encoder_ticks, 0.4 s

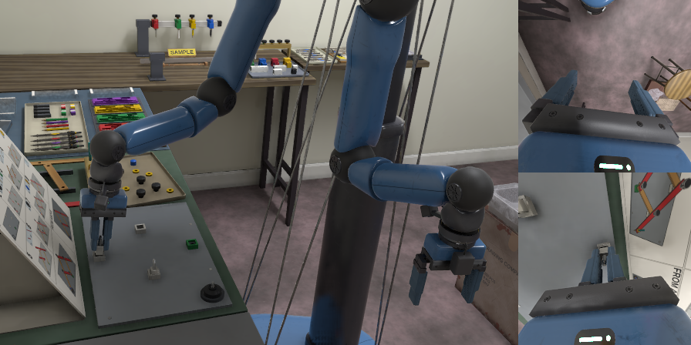R joints -19 22 66 3 -78 118, 574 -33 846, 15 11 -98, 98 -17 13, 15. L joints 90 -10 123 0 -113 -20, 80 498 938, 0 0 -100, -94 34 0, 94. Torso joints 770. Base. Camera 835 1075 1604, -46 -77 -45, -88 48 7
1832,2298,2803,2084,1162,3387,15,3071,1939,3444,2048,761,1819,94,770,0,0,2048

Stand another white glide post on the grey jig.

1823,2362,2695,2062,1133,3402,10,3071,1938,3445,2048,761,1819,94,770,0,0,2048
